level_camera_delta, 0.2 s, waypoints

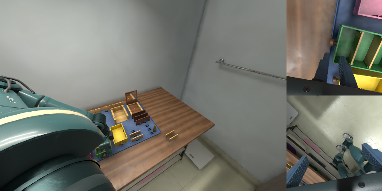R 432 203 -7, 0 100 -1, 0 -1 -100, 110. L -195 557 309, 0 100 0, -39 0 92, 20. Base. Head 40 34. Camera 623, 0 56 83, 100 0 0

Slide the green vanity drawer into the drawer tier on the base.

R500500500500500500500 L499508501 B500500500
